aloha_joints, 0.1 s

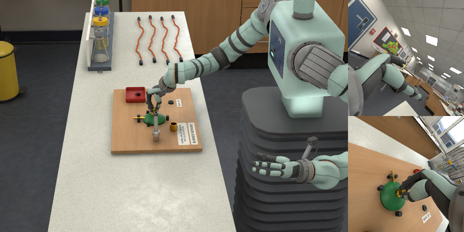R joints 33 27 -40 102 53 -135 139, 469 -186 67, 0 1 -100, 69 -72 -1, 2, tips 7 33 104, 21 46 105, 6 49 105. L joints -54 28 30 129 37 25 77, 233 486 292, 92 -36 11, -32 -90 -30, 81, tips 13 10 103, 18 -89 104, 3 -89 105. Torso joints 325. Base. Camera 556 1698 1145, -7 -86 -51, -100 8 1
[-0.950, 0.495, 0.518, 2.256, 0.651, 0.444, 1.348, 1.00, 0.013, 0.010, 0.103, 0.018, -0.089, 0.104, 0.003, -0.089, 0.105, 0.575, 0.470, -0.705, 1.774, 0.932, -2.350, 2.432, 0.03, 0.007, 0.033, 0.104, 0.021, 0.046, 0.105, 0.006, 0.049, 0.105, 0.325, 0.000, 0.000, 0.000]

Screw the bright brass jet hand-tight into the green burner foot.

[-0.952, 0.496, 0.522, 2.260, 0.654, 0.443, 1.350, 1.00, 0.013, 0.010, 0.103, 0.018, -0.089, 0.104, 0.003, -0.089, 0.105, 0.525, 0.193, -0.473, 1.642, 0.845, -2.678, 2.666, 0.00, 0.017, 0.045, 0.099, 0.018, 0.042, 0.103, 0.005, 0.042, 0.102, 0.323, 0.000, 0.000, 0.000]
